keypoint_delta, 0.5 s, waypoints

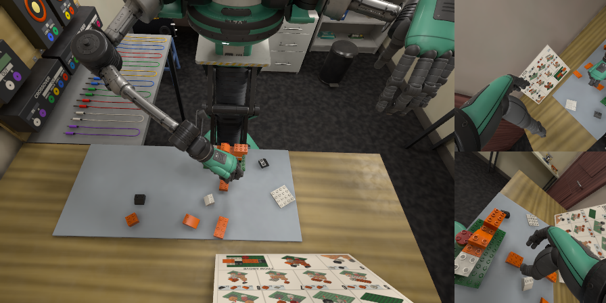R 11 636 310, 0 100 -2, 98 0 -19, 43, tips 15 17 124, 23 76 125, 6 76 125, -10 40 66, -21 39 59. L 288 253 307, 0 100 0, 28 0 96, 96, tips 15 12 123, 21 -106 124, 4 -106 125, -13 -107 122, -28 -104 102. Base. Camera 739, 2 85 53, 100 -3 0

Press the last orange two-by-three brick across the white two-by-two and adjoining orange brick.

R500526497494500496504501503t500500500i500500500m500499500r500500500l500500500 L500500500 B500500500
